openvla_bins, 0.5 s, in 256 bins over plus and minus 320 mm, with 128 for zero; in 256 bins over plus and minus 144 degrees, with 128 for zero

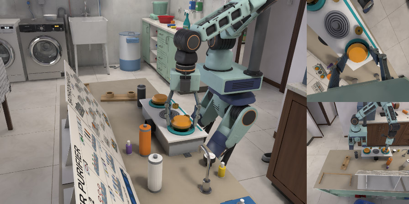R 101 64 924, -2 91 41, 100 4 -5, 81. Base. Camera 1361, 2 -91 -41

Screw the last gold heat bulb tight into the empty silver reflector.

128 128 128 128 105 118 149 128 128 128
